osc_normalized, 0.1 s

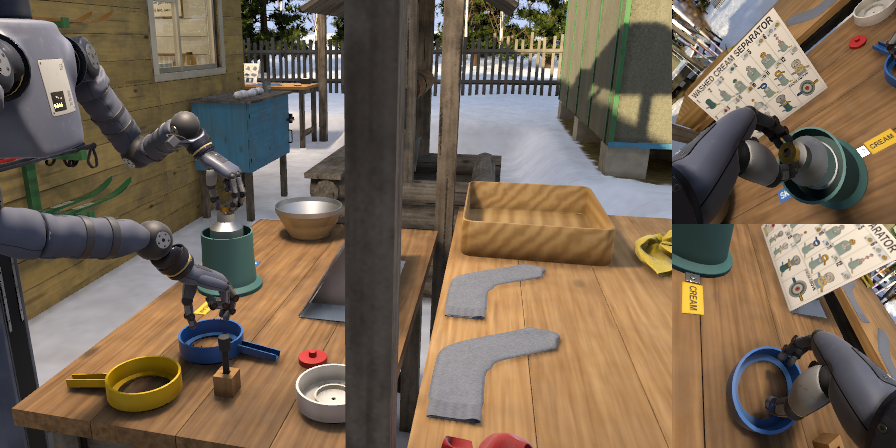R 441 -193 72, 0 1 -100, 82 57 1, 53, tips 15 12 125, 24 81 125, 7 81 125, -10 40 66, -21 39 60. L 434 145 219, 0 -1 -100, -96 30 0, 26, tips 14 -27 125, 24 -68 126, 6 -68 126, -10 -40 66, -22 -39 60. Base. Camera 669 -1314 614, 3 96 -29, 100 -3 -1

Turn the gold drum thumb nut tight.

[0.000, 0.000, 0.000, 0.000, 0.000, 0.000, -0.12, 0.000, 0.000, 0.000, 0.000, 0.000, 0.000, 0.000, 0.000, 0.000, 0.000, 0.000, 0.000, 0.000, 0.000, 0.000, 0.000, -0.001, -0.003, 0.012, -0.001, 0.085, 0.75, 0.001, -0.027, -0.010, -0.004, 0.022, -0.004, 0.000, -0.018, 0.001, 0.000, 0.000, 0.000, 0.000, 0.000, 0.000, 0.000, 0.000, 0.000]
